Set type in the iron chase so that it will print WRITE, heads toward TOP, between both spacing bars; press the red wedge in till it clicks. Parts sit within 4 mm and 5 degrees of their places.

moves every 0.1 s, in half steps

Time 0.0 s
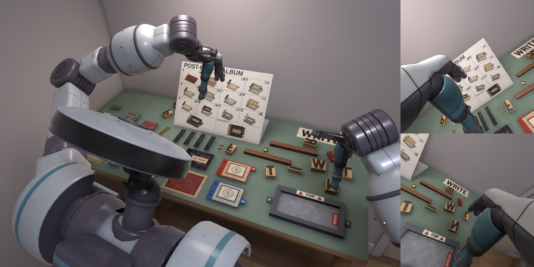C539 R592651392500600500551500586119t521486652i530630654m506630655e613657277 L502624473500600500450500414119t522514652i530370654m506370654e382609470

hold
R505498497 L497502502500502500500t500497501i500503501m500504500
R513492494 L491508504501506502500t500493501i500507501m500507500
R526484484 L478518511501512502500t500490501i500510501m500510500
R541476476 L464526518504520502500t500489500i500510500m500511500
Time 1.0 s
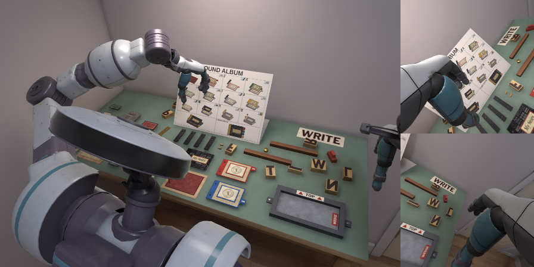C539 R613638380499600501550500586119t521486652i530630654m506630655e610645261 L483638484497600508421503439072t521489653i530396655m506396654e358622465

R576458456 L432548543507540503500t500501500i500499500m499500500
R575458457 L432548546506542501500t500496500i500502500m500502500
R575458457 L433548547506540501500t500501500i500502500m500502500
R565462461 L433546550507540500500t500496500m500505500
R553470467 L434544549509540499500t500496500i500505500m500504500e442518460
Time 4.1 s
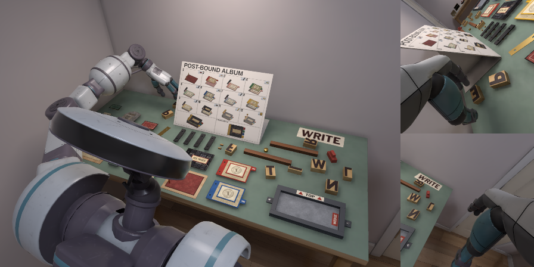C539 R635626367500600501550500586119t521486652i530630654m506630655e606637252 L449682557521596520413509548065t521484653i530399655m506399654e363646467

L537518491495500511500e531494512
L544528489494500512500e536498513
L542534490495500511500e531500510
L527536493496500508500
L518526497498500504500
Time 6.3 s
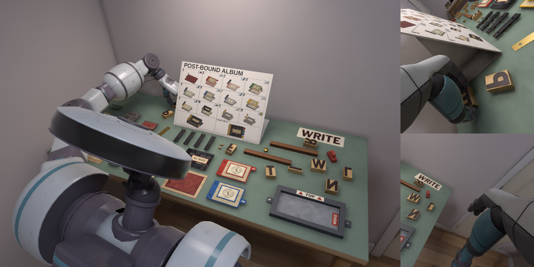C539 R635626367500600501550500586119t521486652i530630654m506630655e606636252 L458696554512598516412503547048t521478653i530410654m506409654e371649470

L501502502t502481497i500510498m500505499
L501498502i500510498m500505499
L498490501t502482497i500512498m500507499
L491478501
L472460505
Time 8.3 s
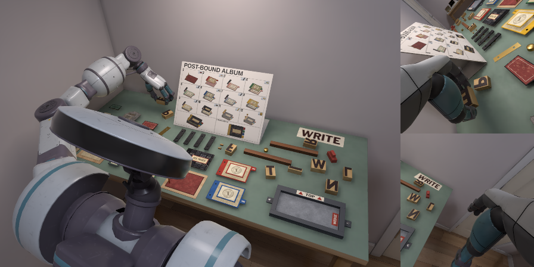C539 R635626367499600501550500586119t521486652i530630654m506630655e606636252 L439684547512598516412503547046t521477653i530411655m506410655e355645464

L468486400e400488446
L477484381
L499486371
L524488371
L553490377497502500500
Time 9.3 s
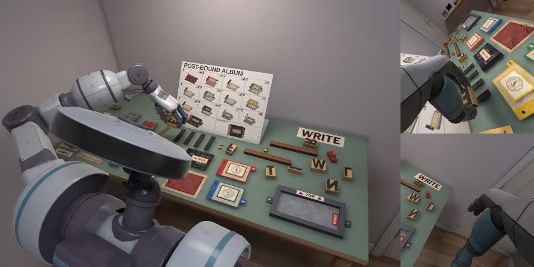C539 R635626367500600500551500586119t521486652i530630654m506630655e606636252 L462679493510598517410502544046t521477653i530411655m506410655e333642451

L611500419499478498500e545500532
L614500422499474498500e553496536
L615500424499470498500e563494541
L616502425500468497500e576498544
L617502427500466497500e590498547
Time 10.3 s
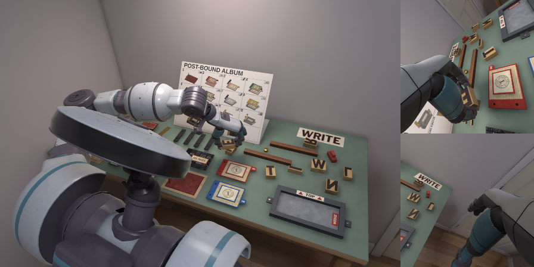C539 R635626367500600500551500586119t521486652i530630654m506630655e606636252 L520681456500598520401502490046t521477653i530411655m506410655e379641473

L621506432502468499500e665500523
L621506432502466499500e670500512
L622506431503466498500e680498498
L621510432503466500500e679498486
L621512432503468500500e677496473
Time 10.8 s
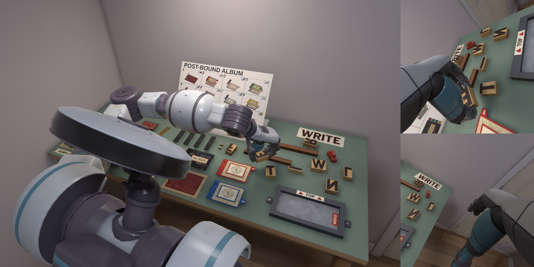C539 R635626367500600500551500586119t521486652i530630654m506630655e606636252 L549683439494598519408502461046t521477653i530411655m506410655e422641475

L621512432502470499500e670498460
L619514433502474499500e659500451
L616516435502480499500e644502444
L602518443e617506447
L584520453502496499500e590508454
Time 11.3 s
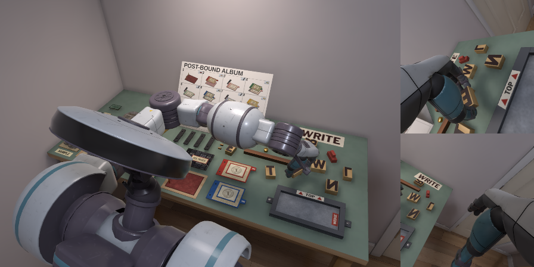C539 R635626367500600500550500586119t521486652i530630654m506630655e606636252 L577687423491598519416502446046t521477653i530411655m506410655e460641463

L558518468502498499500
L536512482
L517506493
hold
hold
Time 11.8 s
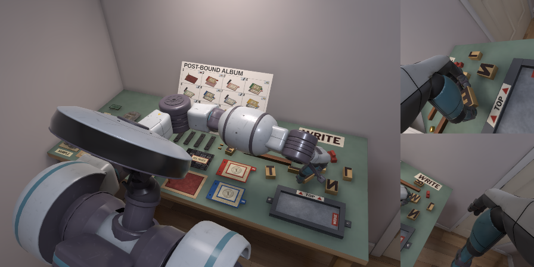C539 R635626367500600501550500586119t521486652i530630654m506630655e606636252 L584689420491598519416503446046t521477653i530411655m506410655e469642458

hold
L500508500499504498500
L503516500498506497500t500482497m501507498
L504524499496508498500
L504524499496508501500
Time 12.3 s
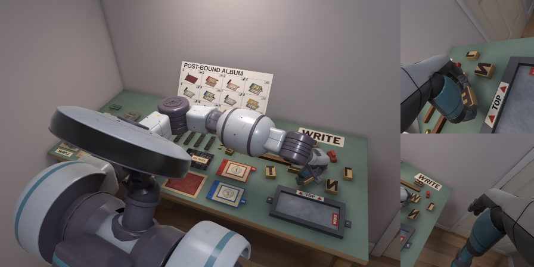C539 R635626367500600501550500586119t521486652i530630654m506630655e606635251 L585693420493598518414503449046t521477653i530411655m506410655e468645458

L502522499
L502516499
L502510499499500498500
L500506500
hold
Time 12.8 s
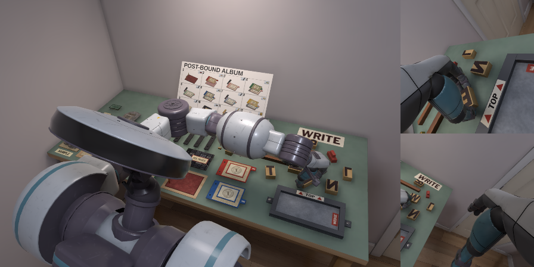C539 R635626367500600501550500586119t521486652i530630654m506630655e606635251 L585696419493598517413503451046t521477653i530411655m506410655e467648459

hold
hold
L500502500t501486498i499509498m500505498
L500504500t500495500i500503500m500502500
Lt500501500i500499500m500499500
hold
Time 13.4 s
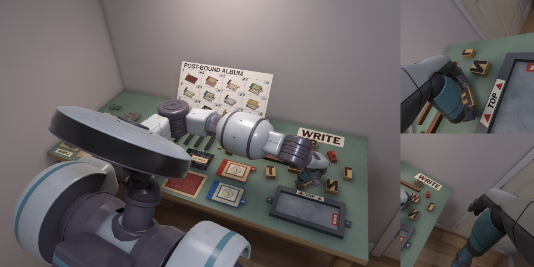C539 R635626367500600501550500586119t521486652i530630654m506630655e606635251 L585696419493598517413503451049t521479653i530410655m506409655e467648459

Li500499500m500499500
L500498500t500500499i500499500m500499500
L500490500t500502500i500497500m500497500e501486502
L500478500t500505500i500493500m500494500
L500458503t500504500i500494500
L499440506500498500500t501501500i500497500m500497500
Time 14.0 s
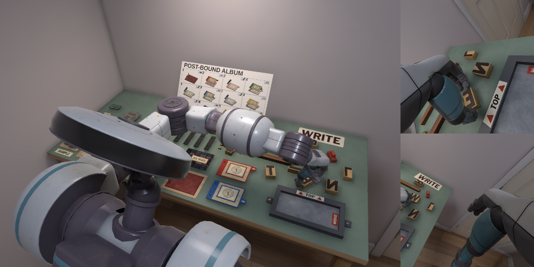C539 R635626367500600501551500586119t521486652i530630654m506630655e606636252 L585692420493598517413503451059t521483653i530404655m506404655e467645459

L501434519499494498500t501498500
L501444533496488498500e495470503
L501466553495480496500e492480506
L503480569495474496500e484492509
L501496580494470495500e484506509
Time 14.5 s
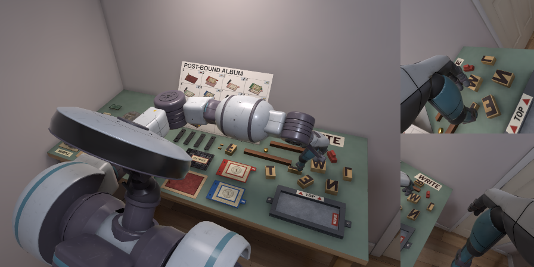C539 R635626367500600501550500586119t521486652i530630654m506630655e606636252 L585680429494599513420503440058t521481653i530403655m506403655e465640460

L501498585494468492500e484506509
L501502585494466492500e486510508
L502500586496466491500e487508506
L502504586496466491500e489508505
L500514583497468492500
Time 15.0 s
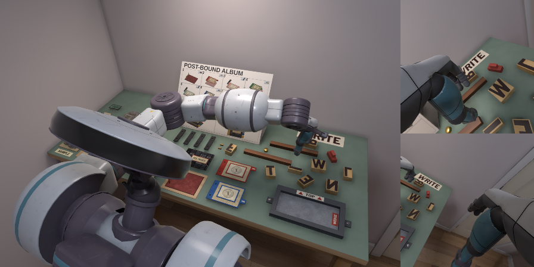C539 R635626367500600501550500586119t521486652i530630654m506630655e606636252 L585680451498600506442504419057t522481653i530403655m506403655e461642462

L500526573497472492500
L501534560498478494500
L500532542499484496500
L501522526500490497500
L501512512
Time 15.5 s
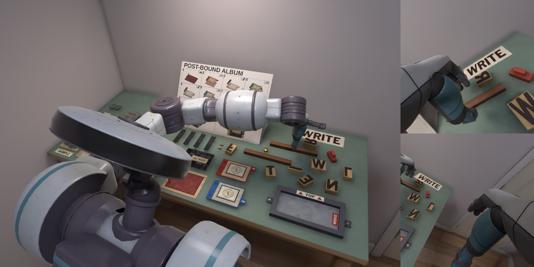C539 R635626367500600501550500586119t521486652i530630654m506630655e606636252 L586687465502600504458504410057t522481653i530403655m506403655e460647462

L500504503502498499500
hold
hold
L500514500497500502500t500498500i500502500m500502500
L501526502495500503500t500495500i500505500m500505500e503508498
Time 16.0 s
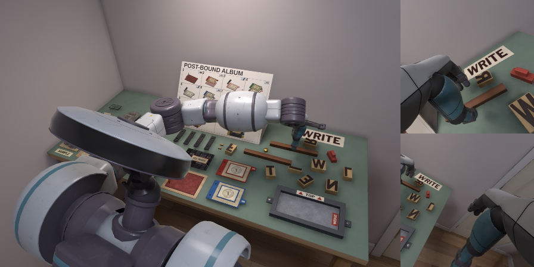C539 R635626367500600501550500586119t521486652i530630654m506630655e606636252 L586688465502600504458504409057t522481653i530403655m506403655e460648462

L501536502495500503500i500506500m500505500e503510498
L501532502494500502500t500496500i500506500m500505500
L500528500t500496500i500505500m500505500
L500520500
L500516500t499500500m500501500
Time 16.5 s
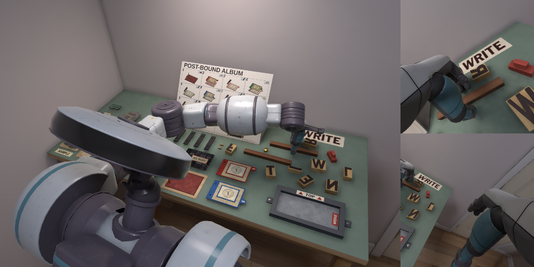C539 R635626367500600501550500586119t521486652i530630654m506630655e606636252 L586696465500600500458500409042t522474653i530412655m506411655e460651462

L500510500t500496499i500504499m500502499
Lt500499500i500500499m499500500
Lt500499500i500501500m500501500
Li500498500m500499500
Lt500499500i500501500m500501500
L500504500t500495499i500503499m500502499
L500508500t500494499
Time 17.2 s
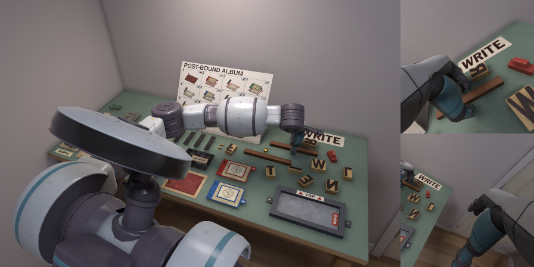C539 R635626367500600501550500586119t521486652i530630654m506630655e606636252 L586697465500600500458500409038t522472653i530414654m506413654e460652462

L500510500
Lt500501501i500496501m500498501
Lt500502501i500496501
Lt500503501i500496501
Lt500503501i500497501
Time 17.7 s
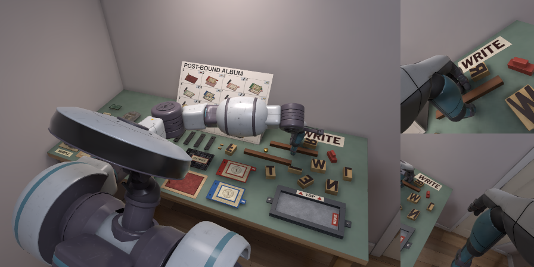C539 R635626367500600501550500586119t521486652i530630654m506630655e606636252 L586697465500600499458500409037t521471653i530414654m506413654e460652462

L501510502503500500500t500500501i500499501m500501501
L500504500506500498500t500496500i500503500m500504500
L500500500508500497500t500495500i500505500m500505500
L500500500508500497500t500494500i500506500m500506500
L500500503t500494500i500505500m500505500
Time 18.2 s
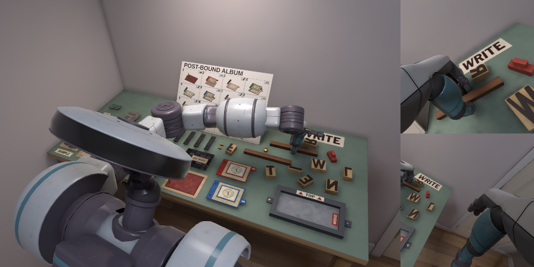C539 R635626367500600501550500586119t521486652i530630654m506630655e606636252 L586696465502600503458504409028t521467654i530419655m506419655e460652462

Lt500495500i500505500m500505500
Lt500494500i500505500m500506500
Lt500494500i500505500m500505500
Lt500494500i500505500m500506500
Lt500499499i500503500m500501499
Lt500492497i500504498m500503498
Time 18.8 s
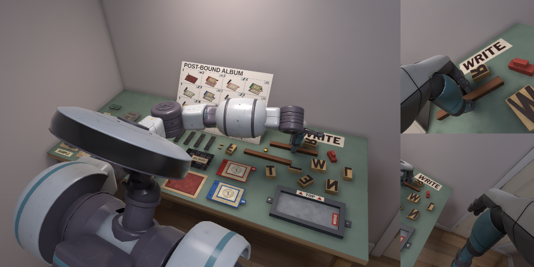C539 R635626367500600501550500586119t521486652i530630654m506630655e606636252 L586696465502600504458504409017t521462654i530425655m506425655e460652462

Lt501485495i500508497m500504497
Lt502479494i500510496m500506498
L500498500
L500496500t502481495i499511497
L500490500i499511496
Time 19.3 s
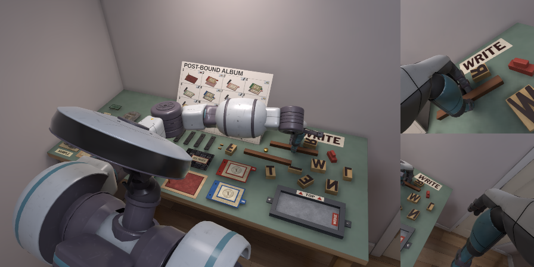C539 R635626367500600501550500586119t521486652i530630654m506630655e606636252 L586696465502600504458504409015t522460653i530425655m506425655e460652462

L502480499t501482495
L501460494e506472501
L500442486
L497436468
L494446450499500498500
